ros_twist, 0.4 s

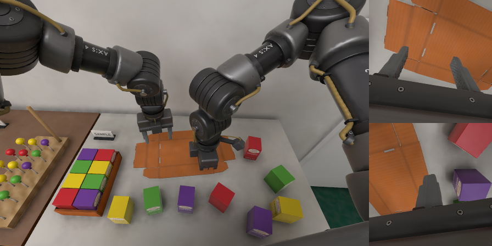R 374 -118 103, 0 0 -100, -100 9 0, 0. L 514 16 97, 0 0 -100, 5 -100 0, 75. Base. Head -10 47. Camera 129 -14 582, 67 -12 -73, -18 -98 0

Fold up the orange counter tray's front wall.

right_twist: {linear: {x: 0.000, y: 0.000, z: 0.000}, angular: {x: 0.00, y: 0.00, z: 0.00}}
right_gripper: {position: 0.000}
left_twist: {linear: {x: -0.008, y: -0.009, z: -0.023}, angular: {x: 0.00, y: 0.01, z: -0.24}}
left_gripper: {position: 0.075}
cmd_vel: {linear: {x: 0.000, y: 0.000}, angular: {z: 0.000}}
head: {pan: 0.00, tilt: 0.00}
